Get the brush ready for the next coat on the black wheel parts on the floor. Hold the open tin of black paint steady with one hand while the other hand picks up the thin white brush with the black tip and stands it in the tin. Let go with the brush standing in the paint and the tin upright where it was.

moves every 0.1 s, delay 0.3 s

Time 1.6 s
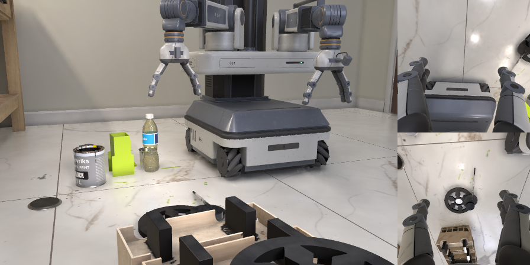C511 R484519531500600500594500533126t500425646i512574647m488574647e493457554 L599525526500600500405500468126t500575645i512426647m488426647e601462551

R500499500 L500499500
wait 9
R500501501 L500501501
R500507501e500508501 L500507501e500508501
R500515500e500516500 L500515500e500516500
R500521500e500522500 L500522500e500522500
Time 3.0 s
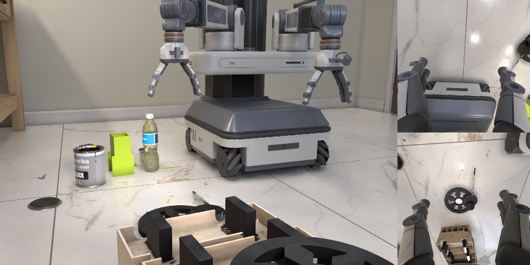C511 R484519531500600500594500533126t500425646i512574647m488574647e493457554 L599525526500600500405500467126t500575645i512426647m488426647e601462551

R501521500e500522500 L500522500e500522500
R501519500e500520500 L500519500e500520500
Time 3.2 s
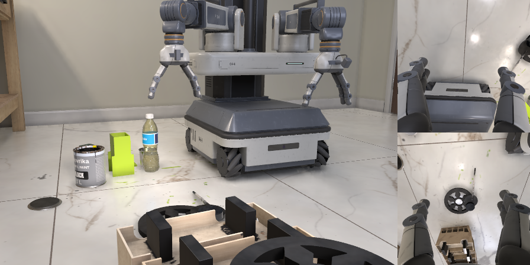C511 R484522531500600500594500533126t500425646i512574647m488574647e493458554 L599527526500600500405500467126t500575645i512426647m488426647e601463551

R500517500e500519500 L500517500e500519500
R500518501e500520501 L501518501e500520501
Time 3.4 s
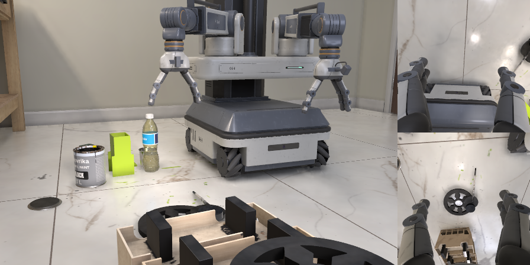C511 R484527531500600500594500533126t500425646i512574647m488574647e493463554 L599533526500600500405500468126t500575645i512426647m488426647e601468551

R500520501e500521501 L501520501e500521501
R500518500e500519500 L500518500e500519500
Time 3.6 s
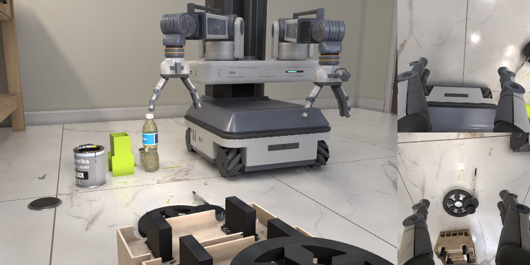C511 R484530531500600500594500533126t500425646i512574647m488574647e493467554 L599536526500600500405500468126t500575645i512426647m488426647e601472551

R500516500e500518500 L500517500e500518500
R500514500e500516500 L500514500e500516500
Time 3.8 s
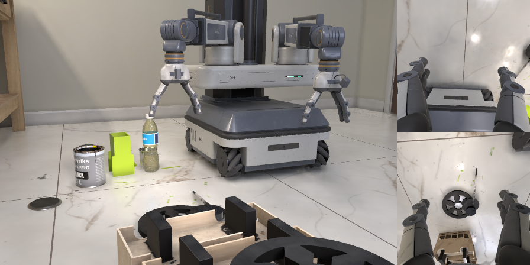C511 R484536531500600500594500533126t500425646i512574647m488574647e493472554 L599541527500600500405500468126t500575645i512426647m488426647e601477551

R500508500e500511500 L500508500e500510500
hold
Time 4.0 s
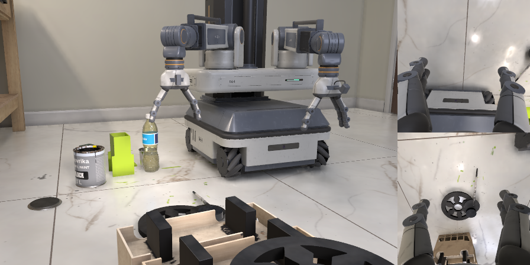C511 R484540531500600500594500533126t500425646i512574647m488574647e493476554 L599545526500600500405500467126t500575645i512426647m488426647e601481551

hold
hold
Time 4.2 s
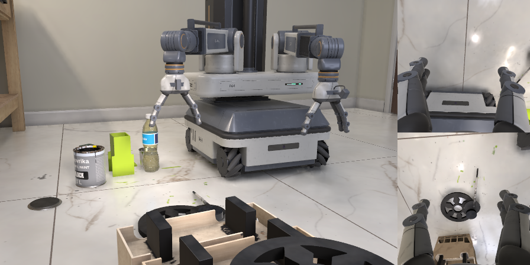C511 R484543531500600500594500533126t500425646i512574647m488574647e493480554 L599549526500600500405500468126t500575645i512426647m488426647e601485551

hold
R499499500500501500500 L499499500t500499500i500501500m500501500
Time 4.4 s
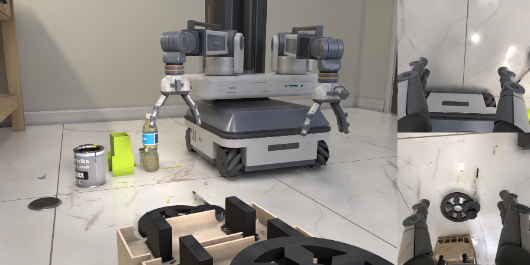C511 R484543531500600500594500533126t500425646i512574647m488574647e493481554 L599549526500600500405500467126t500575645i512426647m488426647e601486551

R495500500499504501500 L494500500499501500500t500491500i500509500m500509500
R489501500499508503500 L488502499498501501500t500488500i500512500m500512500
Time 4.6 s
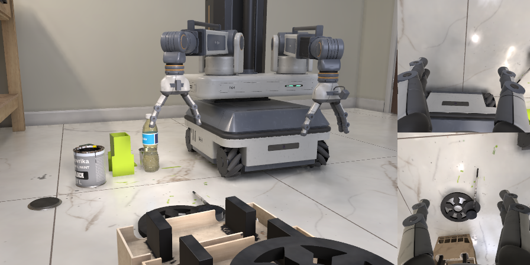C511 R484543531500600500594500533126t500425646i512574647m488574647e493481554 L599549526500600500405500468126t500575645i512426647m488426647e601486551

R484502500499513504500 L483504498498502501500t500489500i500511500m500511500
R480502500498516505500 L479505496498502502500t500491500i500511500m500511500
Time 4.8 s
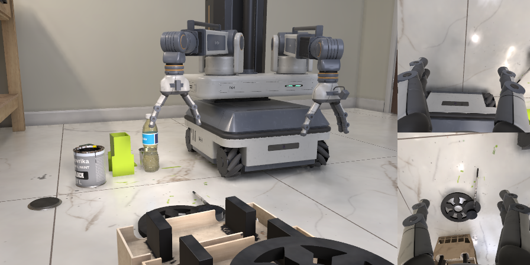C511 R483543531500600500595500532126t500425646i512574647m488574647e493481554 L598549526500600500405500468126t500574646i512427647m488427647e601486551

R478502501498518505500 L477505496497502502500t500493500i500511500m500511500
R478503502498518505500 L477505497497502501500t500494500i500511500m500511500
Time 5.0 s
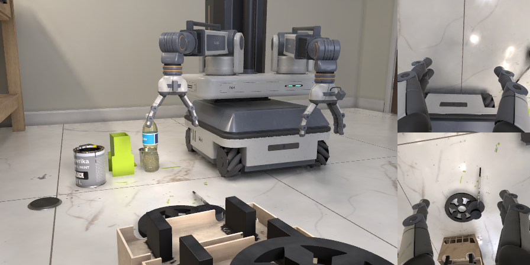C511 R480544531497600499597503525126t500425646i512574647m488574647e492481554 L595550526500600498405499469113t500566646i512436647m488436647e599486551

R477503503498517506500 L477506497497502501500t500494500i500511500m500511500
R478503503498517506500 L478506496498502502500t500494499i500511497m500511497
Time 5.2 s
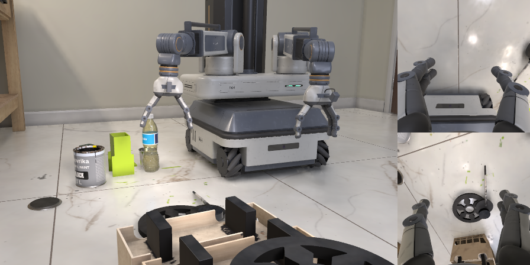C511 R477544530495600498599506516126t500425646i512574647m488574647e490482555 L592551525499600497405498470106t500562646i512439647m488439647e596487551

R478503503498517505500 L478506496498503502500t500493499i500511493m500511493
R478503505498517505500 L477506497498503502500t500492500i500512488m500512488
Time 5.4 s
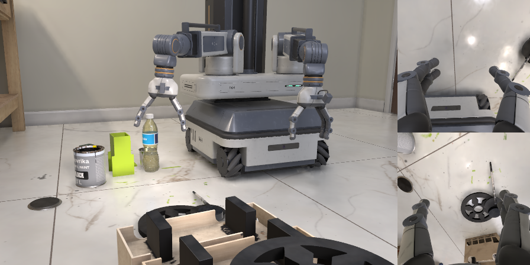C511 R471545531490599498599510499126t500425646i512574647m488574647e488482555 L585552524498600495404496472092t500557646i512448647m488448647e592488552

R478503506497518506500 L477505497497502502500t500491498i500513486m500513486
R478503506498518506500 L478505496497502502500t500491495i500511490m500511490
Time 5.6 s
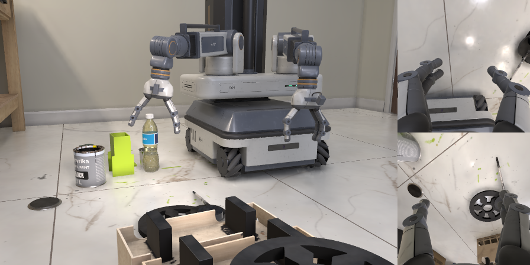C511 R467546531486599498599513489126t500425646i512574647m488574647e486483555 L582553524497600494404495473085t500554646i512453646m488453646e589490551

R478503506498517505500 L477506496498502502500t500491492i500511495m500511495
R478504507497517505500 L478507497498502502500t500490488i500508498m500508498
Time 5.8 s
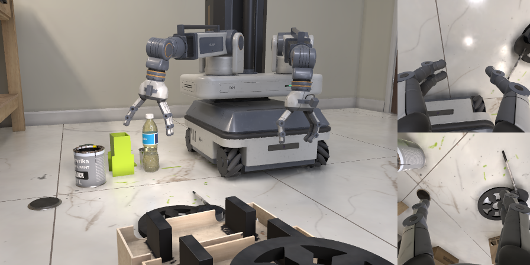C511 R462547532483599498596516476126t500425646i512574647m488574647e484484556 L577555523495600492403494475072t500550645i512461641m488461641e585491551

R478504508497517506500 L478506497498502502500t500489488
R479504508498517506500 L478506496498502502500t500490492
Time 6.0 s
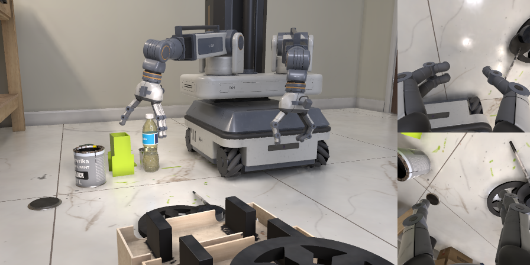C511 R457548534478598499591520463126t500425646i512574647m488574647e482486556 L572556522494599490403492477058t500544644i512469632m488469632e582492551

R479504508498517506500 L477506496498502502500t500493496
R479504509497517506500 L478507497499502502500t500494499i500501500m500501500
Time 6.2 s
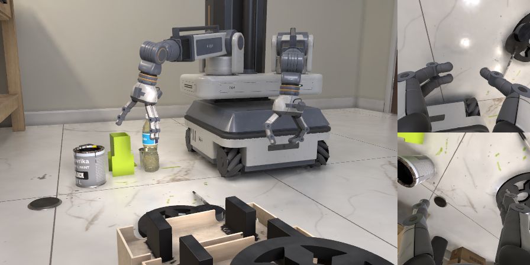C511 R451549535474597500583522448126t500425646i512574647m488574647e480487556 L566558521492599489403490479044t500536636i512475631m488475631e578494551

R480504509497517506500 L478507497499502502500t500495500
R480504510498517506500 L478507496498501503500t500496500
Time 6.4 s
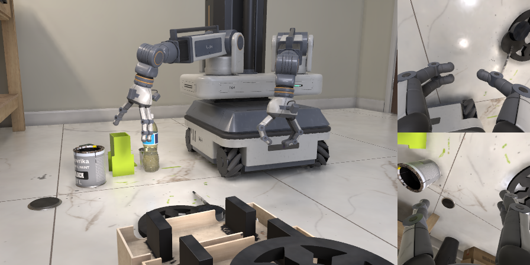C511 R447550537471596502577524441126t500425646i512574647m488574647e478488557 L562560520491599488403489480038t500531630i512477630m488477630e575495551

R480505510498517506500 L478507496498501503500
R480505510497517507500 L478507497498502502500
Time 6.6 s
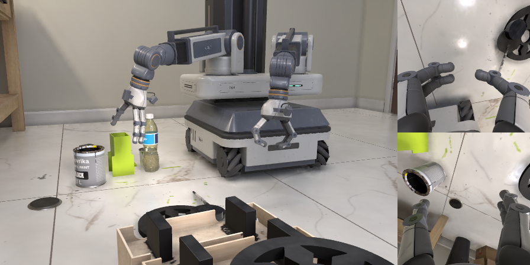C511 R441551539467594505565526428126t500425646i512574647m488574647e476490557 L556562519489599487402487482033t500527629i512477630m488477630e572497550

R481505511497517507500 L478507497498502502500
R481505512497516507500 L478507496499501503500
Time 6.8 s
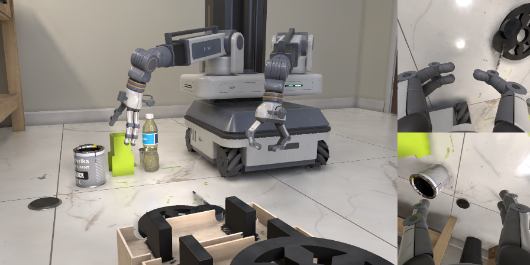C511 R437553541464593508554528420126t500425646i512574647m488574647e474491557 L551564518487598486403485483030t500524629i512477630m488477630e569498549

R482505511497516507500 L479508496499501503500
R483505511497516507500 L479508497498501502500
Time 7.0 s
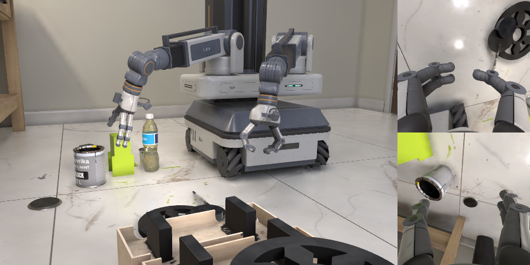C511 R432554543460591510541528413126t500425646i512574647m488574647e471493557 L546565518486598485403484485029t500524629i512477630m488477630e565500549

R483505512497517508500 L478508497498501502500
R484505512497517508500 L479509496499501503500
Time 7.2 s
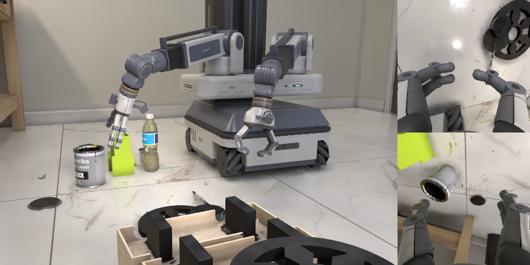C511 R428555546457589513529528408126t500425646i512574647m488574647e469495558 L541567516484597485403481485029t500524629i512477630m488477630e562502548

R485506512498516508500 L479509496499501503500
R486507512498516508500 L479509497499501503500
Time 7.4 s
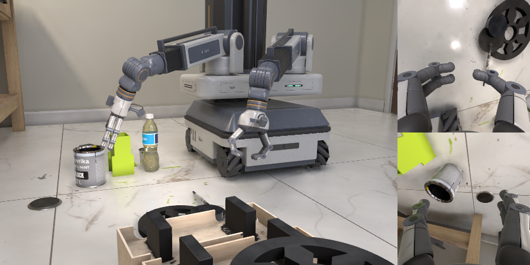C511 R424557548454587517516527405126t500425646i512574647m488574647e467497558 L537569516482597483403480487029t500524629i512477630m488477630e559504548

R486506512497516509500 L479509497499500504500
R487506513497515509500 L480510497499500504500
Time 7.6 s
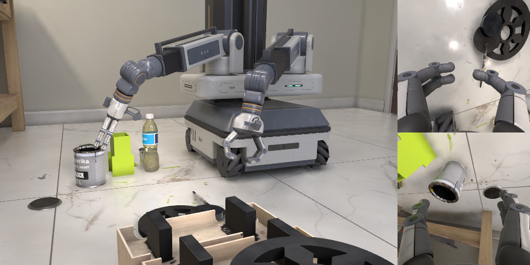C511 R421558551452585521502525403126t500425646i512574647m488574647e466500558 L532572515480597483403478487029t500524629i512477630m488477630e556506547

R489507513497515509500 L480511497498500503500
R491507512497515510500 L480512497498500503500
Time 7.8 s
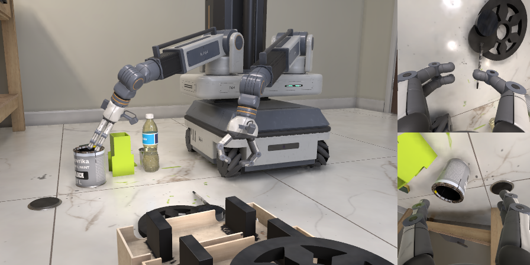C511 R418560554450582526489523403126t500425646i512574647m488574647e464502557 L527574514478596482404476488029t500524629i512477630m488477630e553508546

R492507512497515511500 L481513496499499504500
R493507512497515511500 L483514497499499505500
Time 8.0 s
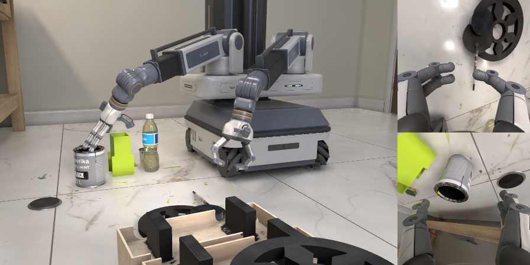C511 R415561556448580529480521404126t500425646i512574647m488574647e462505557 L524576514476595482404474488029t500524629i512477630m488477630e550511546

R495508512497514511500 L485516498499498505500
R497508511497513511500 L487517498499497505500
